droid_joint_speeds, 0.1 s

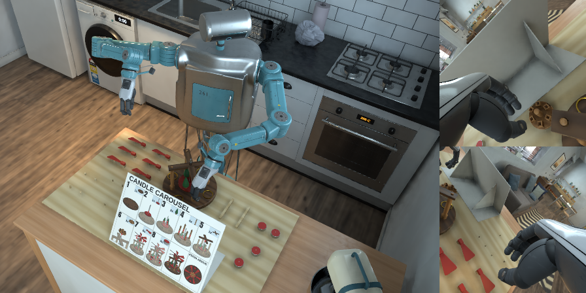R joints 102 79 -72 136 -101 87 -123, 385 -300 1202, 0 0 -100, 100 0 0, 23, tips 15 27 124, 24 66 125, 6 66 126. L joints 87 21 -83 72 61 -62 39, 627 80 1066, -1 -1 -100, -96 29 1, 19, tips 16 -30 124, 23 -63 125, 6 -64 125. Torso joints 389. Base. Camera 1540 286 2264, -70 -11 -70, -23 97 8

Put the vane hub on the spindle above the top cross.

[0.00, -0.01, 0.00, 0.00, 0.00, 0.01, 0.01, 0.75, 0.000, 0.000, 0.000, 0.000, 0.000, 0.000, 0.000, 0.000, 0.000, -0.28, -0.44, -0.01, -0.84, -0.06, 0.41, -0.31, 0.77, 0.000, 0.000, 0.000, 0.000, 0.000, 0.000, 0.000, 0.000, 0.000, 0.000, 0.000, 0.000, 0.00]
